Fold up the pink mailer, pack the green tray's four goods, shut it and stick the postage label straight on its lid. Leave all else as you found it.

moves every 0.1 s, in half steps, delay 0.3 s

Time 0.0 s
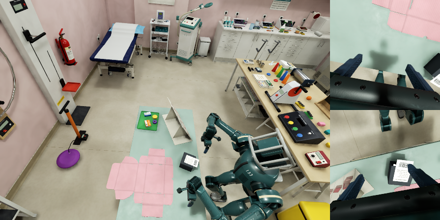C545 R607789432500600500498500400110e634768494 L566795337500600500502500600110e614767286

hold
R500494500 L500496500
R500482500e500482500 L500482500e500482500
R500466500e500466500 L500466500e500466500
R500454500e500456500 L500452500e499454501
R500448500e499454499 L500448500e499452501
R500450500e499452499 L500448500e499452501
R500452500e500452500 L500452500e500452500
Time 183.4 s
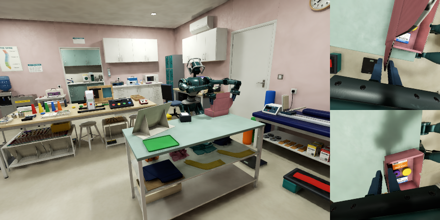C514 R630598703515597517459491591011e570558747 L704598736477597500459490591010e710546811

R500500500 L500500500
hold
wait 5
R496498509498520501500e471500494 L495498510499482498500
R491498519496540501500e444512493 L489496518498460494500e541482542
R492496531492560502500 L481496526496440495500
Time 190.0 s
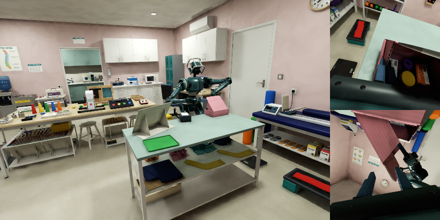C514 R622594738599504511489551585050e511599782 L679616758532559426409496458002e721545822

R502492499481474493500
R502494499483478492500
R502496499491488496500
R500498500498496499500
hold
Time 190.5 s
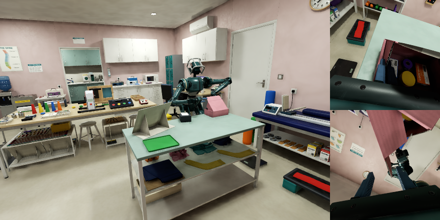C514 R622591738594500534474567569056e521601775 L679616758532559426409496458002e721545822

hold
R515510516493500498494
R532516532488500495480
R541512534
R540504522498500499478
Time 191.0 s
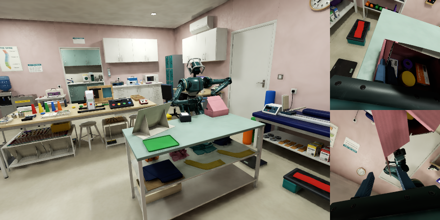C514 R622590738592500540472571565056e523601773 L679616758532559426409496458002e721545822

R529500512
R516500506500502500481
hold
R502502501500500500488
hold
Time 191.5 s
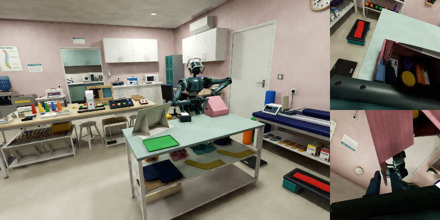C514 R631593745592500540474575561021e527605774 L679616758532559426409496458002e721545822

R500504500
hold
R501504502
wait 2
R497500503501498502515
R493498504501498502506
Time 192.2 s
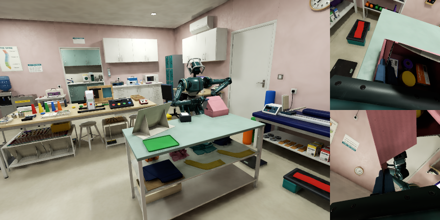C514 R632592745592499539475575561002e527605775 L680617757532558425409496458002e721545822

R490494503
R490494503500500500486
L502502499500498500500
L502500501500498500514
R499496498502498501500 L505496503506500498510
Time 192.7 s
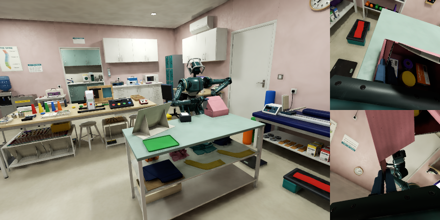C514 R630591746592500539474575561003e526604775 L679617757532559426409496458002e721545822

R498492494505498503500 L502492508510502497511
R500492494 L498486513508504498500
R502494493501500502500 L494484521506504500500
R503498497496500501500 L487480535
R500502500494500500500 L486482546502500499500
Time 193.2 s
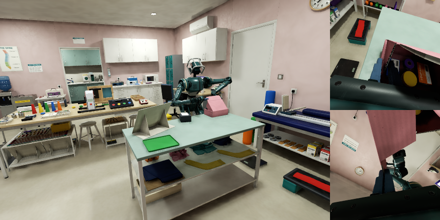C514 R630590745592499540474573563002e525604775 L680615758531561428409499459017e721543823

R499504502491500498500 L508492543
R499504502489500497500 L535502534501498504504e539516555
R499504502487500498500 L538508524510490528500
R499506502486500496500 L526510519522480554503
R499506504486500496500 L517508514527476565500
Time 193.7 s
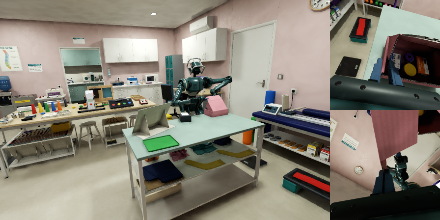C514 R630590745592499540475576560002e526604774 L680612768530563429408500461017e724541827

R499506504486500496500 L512508511528476567500
R499506502484500494500 L509508508529474571500
R499506502482500495500 L507504504529474571503
R499506504482500495500 L504502499528476569500
R499508504481500493500 L501502496528476569500
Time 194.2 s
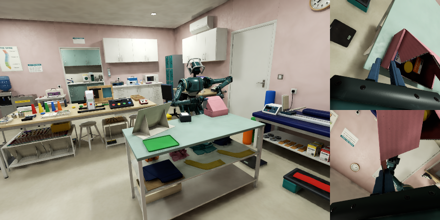C514 R630591746592499540479584550002e526605775 L685614773503585448427467441023e735543848

R499508502479500494500 L498500492529474571500
R501506502479500492500e507512510 L497500488529474571500
R499508502479502492500 L495498483527476571500
R499510502479502492500 L496496478526476569505
R499508502477500492500 L495494476529474571500
